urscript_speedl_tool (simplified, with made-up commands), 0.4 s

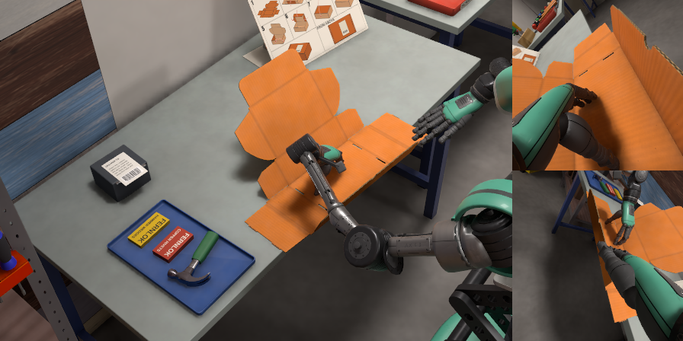R 451 1260 1351, -3 100 0, -98 -2 -20, 28, tips 56 104 74, 26 141 100, 4 153 102, -18 145 97, -41 124 84. L 115 1345 1307, 0 100 3, -60 2 -80, 96, tips 15 12 123, 21 -106 124, 5 -107 125, -13 -107 122, -28 -103 103. Base. Camera 2140, -5 70 71, 100 6 0

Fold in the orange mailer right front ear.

right: speedl(in_tool([-0.035, -0.073, -0.018, 0.18, 0.01, 0.02]), a=5)
right: rq_move(178)
right: set_thumb([0.000, 0.000, 0.000])
right: set_index([0.000, 0.000, 0.000])
right: set_middle([0.000, 0.000, 0.000])
right: set_ring([0.000, 0.000, 0.000])
right: set_little([0.000, 0.000, 0.000])
left: speedl(in_tool([0.000, 0.000, 0.000, 0.00, 0.00, 0.00]), a=5)
left: rq_move(0)
left: set_thumb([0.000, 0.000, 0.000])
left: set_index([0.000, 0.000, 0.000])
left: set_middle([0.000, 0.000, 0.000])
left: set_ring([0.000, 0.000, 0.000])
left: set_little([0.000, 0.000, 0.000])
set_base([0.000, 0.000, 0.000])
